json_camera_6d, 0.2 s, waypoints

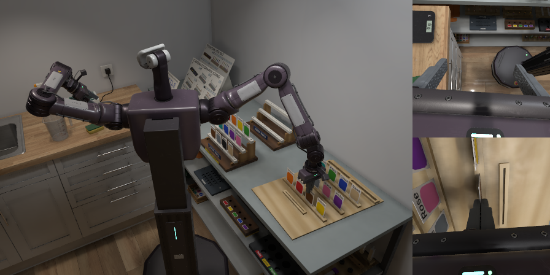R 460 235 1512, 5 82 57, -92 26 -30, 0. L -559 -181 1730, 63 48 62, 37 51 -77, 110. Base. Camera 1162, -5 -82 -57
{"right": {"position": [0.460, 0.235, 1.512], "rotation": [0.398, 0.505, -0.766, -0.916, 0.263, -0.302], "gripper": 0.000}, "left": {"position": [-0.559, -0.181, 1.730], "rotation": [0.683, -0.717, -0.142, 0.375, 0.510, -0.774], "gripper": 0.110}, "base": [0.000, 0.000, 0.000]}

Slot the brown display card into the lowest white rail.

{"right": {"position": [0.470, 0.214, 1.510], "rotation": [0.405, 0.502, -0.764, -0.913, 0.270, -0.307], "gripper": 0.000}, "left": {"position": [-0.559, -0.182, 1.730], "rotation": [0.683, -0.718, -0.137, 0.379, 0.508, -0.773], "gripper": 0.110}, "base": [0.001, 0.000, 0.001]}
